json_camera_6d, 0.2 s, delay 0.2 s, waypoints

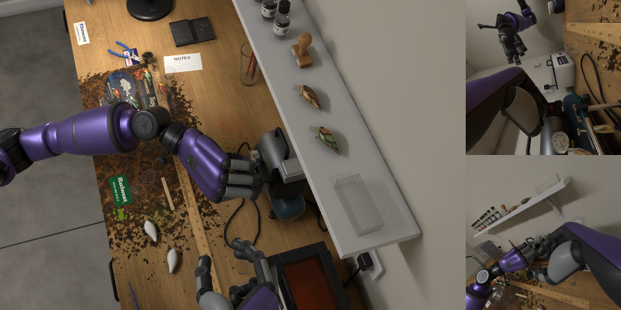R -20 224 1117, -33 -52 79, 93 -30 19, 50, tips 26 43 218, 42 120 220, 11 121 220, -17 71 116, -37 68 105. L 84 75 1352, 94 13 31, -14 -69 71, 0, tips 37 -76 141, 30 -81 217, 10 -76 130, -17 -71 116, -39 -68 104. Camera 1366, 1 -51 -86
{"right": {"position": [-0.020, 0.224, 1.117], "rotation": [-0.142, -0.797, -0.587, 0.934, -0.305, 0.187], "gripper": 0.050, "thumb": [0.026, 0.043, 0.218], "index": [0.042, 0.120, 0.220], "middle": [0.011, 0.121, 0.220], "ring": [-0.017, 0.071, 0.116], "little": [-0.037, 0.068, 0.105]}, "left": {"position": [0.084, 0.075, 1.352], "rotation": [-0.304, 0.717, 0.627, -0.145, -0.686, 0.713], "gripper": 0.000, "thumb": [0.037, -0.076, 0.141], "index": [0.030, -0.081, 0.217], "middle": [0.010, -0.076, 0.130], "ring": [-0.017, -0.071, 0.116], "little": [-0.039, -0.068, 0.104]}}

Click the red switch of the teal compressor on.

{"right": {"position": [-0.019, 0.223, 1.118], "rotation": [-0.142, -0.804, -0.578, 0.934, -0.303, 0.191], "gripper": 0.050, "thumb": [0.026, 0.043, 0.218], "index": [0.042, 0.120, 0.220], "middle": [0.011, 0.120, 0.220], "ring": [-0.017, 0.071, 0.115], "little": [-0.037, 0.069, 0.104]}, "left": {"position": [0.062, 0.077, 1.355], "rotation": [-0.300, 0.720, 0.626, -0.160, -0.685, 0.711], "gripper": 0.000, "thumb": [0.037, -0.078, 0.141], "index": [0.030, -0.087, 0.219], "middle": [0.010, -0.076, 0.130], "ring": [-0.017, -0.070, 0.116], "little": [-0.039, -0.068, 0.104]}}
